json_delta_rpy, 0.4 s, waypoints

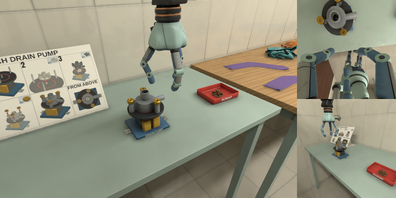R 371 225 229, 1 0 -100, -29 -96 0, 68, tips 0 -42 146, 37 20 147, -36 22 147. Camera -51 311 422, 86 -6 -51, -10 -99 -5

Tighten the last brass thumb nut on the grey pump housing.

{"arm": {"position": {"x": -52.2, "y": -23.3, "z": 0.1}, "rotation": {"roll": -0.2, "pitch": 0.5, "yaw": -0.1}, "grip": 0.49, "thumb": {"thumb_x": 0.0, "thumb_y": -0.1, "thumb_z": -0.1}, "index": {"index_x": 0.5, "index_y": 1.3, "index_z": 0.0}, "middle": {"middle_x": -0.7, "middle_y": 0.3, "middle_z": 0.0}}}
